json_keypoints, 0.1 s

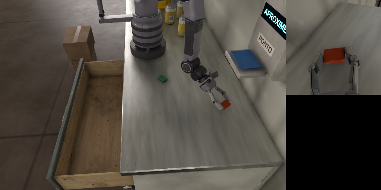R 488 271 218, 61 59 -53, 68 -73 -2, 45. Camera 1031 -39 840, -70 -1 -71, 4 100 -5
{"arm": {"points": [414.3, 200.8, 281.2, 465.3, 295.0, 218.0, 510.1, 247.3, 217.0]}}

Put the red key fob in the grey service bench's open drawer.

{"arm": {"points": [414.1, 199.4, 281.2, 468.4, 290.1, 218.0, 506.7, 249.3, 217.1]}}
